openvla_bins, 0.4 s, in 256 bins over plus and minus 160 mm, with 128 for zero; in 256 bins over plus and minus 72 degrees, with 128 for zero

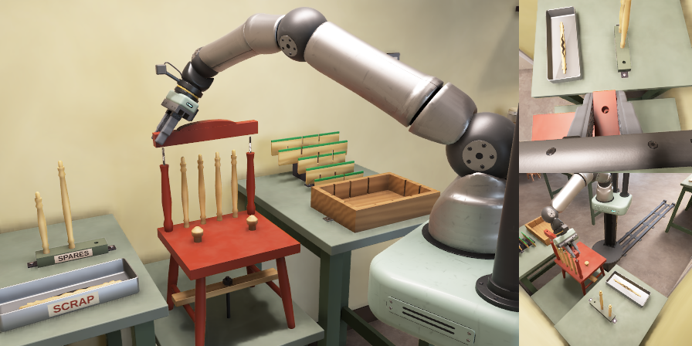R -250 -87 1215, -53 85 -2, -46 -27 84, 24. Base. Camera 585, -1 -95 -30

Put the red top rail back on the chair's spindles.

128 135 131 128 128 128 3 128 128 128
